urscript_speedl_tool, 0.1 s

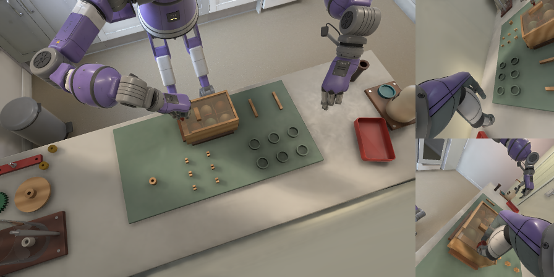R -120 707 382, 2 100 -6, 96 0 30, 3, tips 16 34 124, 17 59 125, 7 45 62, -10 43 55. L 348 647 394, 26 95 -17, 53 0 85, 25, tips 16 -19 124, 15 -74 125, 6 -43 74, -10 -40 66. Base. Camera 825, -4 92 39, 100 4 0

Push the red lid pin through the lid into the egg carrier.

speedl(in_tool([0.000, 0.001, -0.016, 0.00, 0.00, 0.00]), a=5) # right
rq_move(244) # right
set_thumb([-0.010, -0.052, 0.011]) # right
set_index([-0.005, 0.057, 0.011]) # right
set_middle([0.000, 0.000, 0.000]) # right
set_ring([0.000, 0.000, 0.000]) # right
speedl(in_tool([0.000, 0.000, 0.000, 0.00, 0.00, 0.00]), a=5) # left
rq_move(189) # left
set_thumb([0.000, 0.000, 0.000]) # left
set_index([0.000, 0.000, 0.000]) # left
set_middle([0.000, 0.000, 0.000]) # left
set_ring([0.000, 0.000, 0.000]) # left
set_base([0.000, 0.000, 0.00])
